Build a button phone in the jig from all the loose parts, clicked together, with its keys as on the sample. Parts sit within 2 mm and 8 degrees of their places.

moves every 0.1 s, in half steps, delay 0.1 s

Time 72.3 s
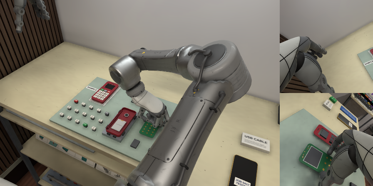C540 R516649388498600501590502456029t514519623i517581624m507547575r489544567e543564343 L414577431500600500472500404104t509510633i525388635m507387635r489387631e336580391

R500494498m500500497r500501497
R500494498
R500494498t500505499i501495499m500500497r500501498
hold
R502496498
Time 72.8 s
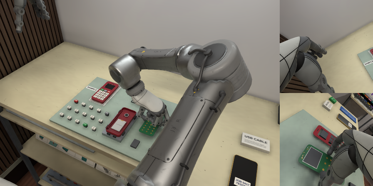C540 R516648388498600501590502456028t515520623i517581624m507547571r489545563e543563343 L414577431500600500472500404104t509510633i525388635m507387635r489387631e336580391

hold
hold
R500498498
hold
R500496498
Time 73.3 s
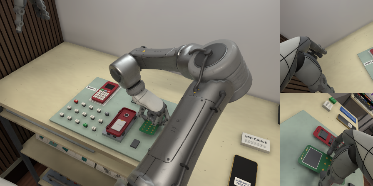C540 R516648388498600501590502456027t515520623i517580624m507547570r489545562e543563342 L414577431500600500472500404104t509510633i525388635m507387635r489387631e336580391

R501490496
R501480494
R501476496
R501478496t500504499i500496499m500501500r500501499
R502486498t500504499i500495499
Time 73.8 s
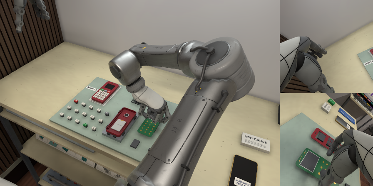C540 R517644387498600501590502456022t515523622i517577623m507547570r489545562e543561341 L414577431500600500472500404104t509510633i525388635m507387635r489387631e336580391

R502494498t500504499
Rt500501500i500499501m500499510r500498510
Rt500503501i500498502
Rt500504501i500497502
Ri501495500
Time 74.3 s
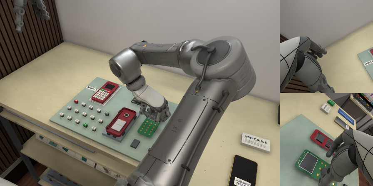C540 R517643388498600501590502456016t516527622i518573624m507547579r489544570e543560341 L414577431500600500472500404104t509510633i525388635m507387635r489387631e336580391

Rt501505500i501494500
Rt501505500i501494500
Rt501505500i500495500
Rt501505500i500494500
Rt501505500i501494500
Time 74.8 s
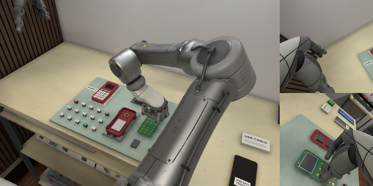C540 R517643388498600501590502456005t517535623i519565624m507547580r489544571e543560341 L414577431500600500472500404104t509510633i525388635m507387635r489387631e336580391

Rt501505500i501494500
Rt501505500i501494500
Rt501505500i500495499
R498500498t500498500i499505499
R497502497500502500500t499493500i499510500
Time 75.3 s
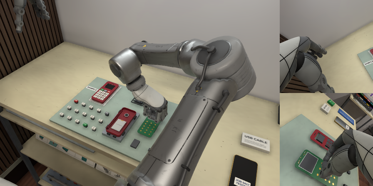C540 R517643388498600501590502456000t518542623i519557624m507547580r489544571e543560341 L414577431500600500472500404104t509510633i525388635m507387635r489387631e336580391

R497504497t498489500i498513500
R498506498500502500500t498488500i498512500
R498506498502504500500t498488500i498511500
R498504500t498489500i499511500
R496504499500502500500t498489501i499511501
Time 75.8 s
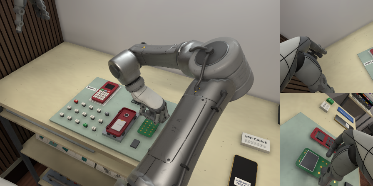C540 R516644388498600501589502454018t516527623i517575624m507547580r489544571e543561342 L414577431500600500472500404104t509510633i525388635m507387635r489387631e336580391

R496504499t498491502i499508502
R498504498500502500500t499495502
R500506498
R500508498
R500510498
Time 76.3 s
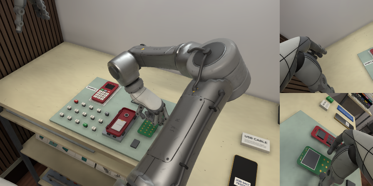C540 R515646388498600501588502453033t514517625i516585626m507547580r489544571e542563343 L414577431500600500472500404104t509510633i525388635m507387635r489387631e336580391

R500510498
R500510498
R502506498
R502502498
hold
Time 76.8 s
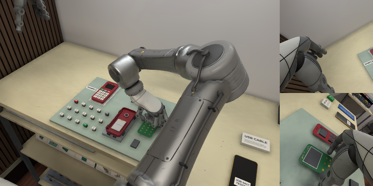C540 R515649388498600501588502453033t514517625i516585626m507547580r489544571e542564344 L414577431500600500472500404104t509510633i525388635m507387635r489387631e336580391

hold
R499500496
R499502496
R500504498
R500504498t500501498i500498498
Rt500503500i501497500
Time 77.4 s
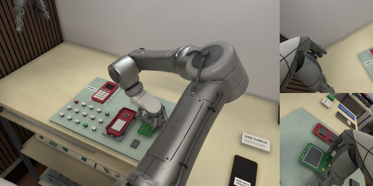C540 R515650388498600501588502453033t514517625i516585626m507547580r489544571e542565344 L414577431500600500472500404104t509510633i525388635m507387635r489387631e336580391

R500502498t500506499i501494499m500500498r500500498
R500502498t500506500i501494500m500500496r500500497
Rt500505499r500500497
Rt500503499m500500497r500500497
Rt499501500i500496499m500500497r500500497
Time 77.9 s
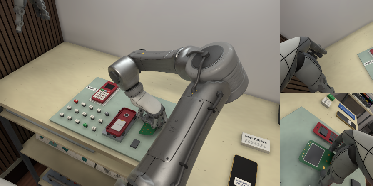C540 R515650388498600501588502453025t515523624i517581625m507547576r489544568e542565344 L414577431500600500472500404104t509510633i525388635m507387635r489387631e336580391

Rt499500500i500497499m500500497r500500497
Rt499500500r500501498
Rt499500499m500501500
Rt500503498i501494498m500500501r500501500
Rt500503498r500500501
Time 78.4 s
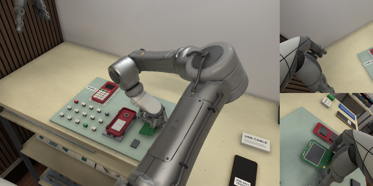C540 R515650388498600501588502453025t515523623i516581625m507547573r489545565e542565344 L414577431500600500472500404104t509510633i525388635m507387635r489387631e336580391

Ri501494498
hold
hold
R498496498
R500494498
R502492498t499500500i500496499m500500502r500500501
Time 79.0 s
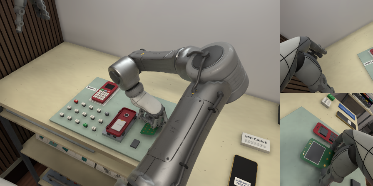C540 R515650388498600501588502453021t516526621i517580624m507547574r489545566e542565344 L414577431500600500472500404104t509510633i525388635m507387635r489387631e336580391

R504492499t499497501i500499500m500500504r500499504
R505492497t499493502i500505501m500500506r500499505
R507492495t498490505i499510505
Rt498492504i499510505
hold
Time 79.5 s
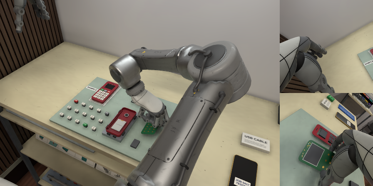C540 R516649388498600501588502453029t514520624i517583625m507547580r489543571e543564343 L414577431500600500472500404104t509510633i525388635m507387635r489387631e336580391

R500494498t499498500
R500490500t500499500
R500488500
R500490498t500501499i500498498
R501494496507498495500t500504499i500496500m500500499
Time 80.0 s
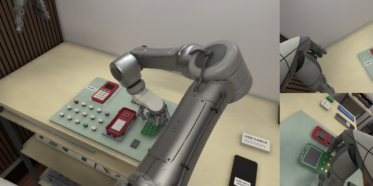C540 R517647388498600501588502453037t513515626i516588628m507547580r489544571e543563342 L414577431500600500472500404104t509510633i525388635m507387635r489387631e336580391

R499498496516498493500t500501499i500498499m499500500
R499500494518498492500t500502498i500498498m499500500
R499500494517498489500t500502501i501496499m500500499e492486500
Rt500499500i500500499m501500500
R500498498502500498500t499500500i500499500
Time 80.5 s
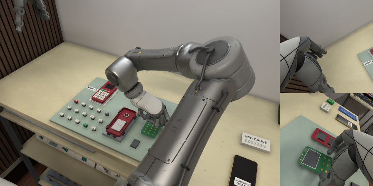C540 R517647387504599513589502455032t514518625i516584626m506547580r489544571e542560341 L414577431500600500472500404104t509510633i525388635m507387635r489387631e336580391

Rt500504500i501496499m500500499r500500499
Rt500500499i500500499m500500501r500500501
Rt500501500i500499500m500500501r500500501
R500502498502498500500t500498498i499502499m500500501r500500501
R502504498502496500500t500502499i500498499m500500499r500500499
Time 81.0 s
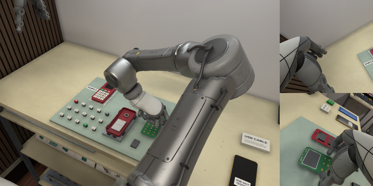C540 R517647387505599514589502455030t514518625i517582625m507547580r489543571e542560341 L414577431500600500472500404104t509510633i525388635m507387635r489387631e336580391

R504506499500496500500t500507499i501494498m500500497r500500497
R506504499500496500500t500500499i500501499m499500500r499500500
R504502499m500500501r500500501
hold
hold
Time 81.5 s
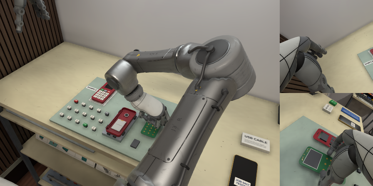C540 R517648388504599515591502458028t515520623i516582624m506547580r489543571e543560341 L414577431500600500472500404104t509510633i525388635m507387635r489387631e336580391

Rt500499500
hold
R501500496
R501504496
R500504498
R500504498
hold
